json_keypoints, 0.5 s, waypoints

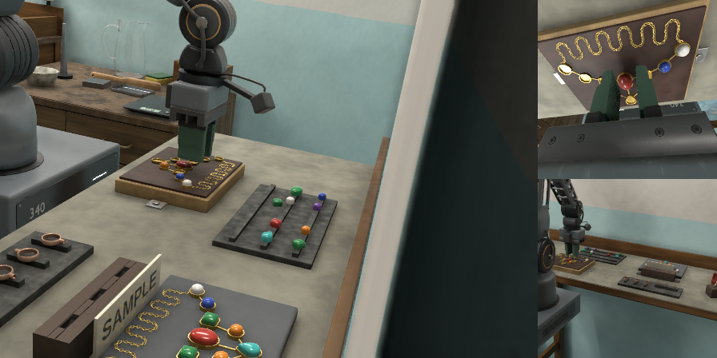R 376 54 900, -1 0 -100, 1 -100 0, 22. Camera 665 -718 1166, -20 92 -34, 96 26 14
{"arm": {"points": [376.8, 54.0, 1020.2, 376.0, 75.4, 900.2, 376.4, 33.1, 900.1]}}

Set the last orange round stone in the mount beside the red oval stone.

{"arm": {"points": [557.3, -35.0, 1027.6, 556.7, -14.1, 907.5, 556.7, -56.5, 907.6]}}
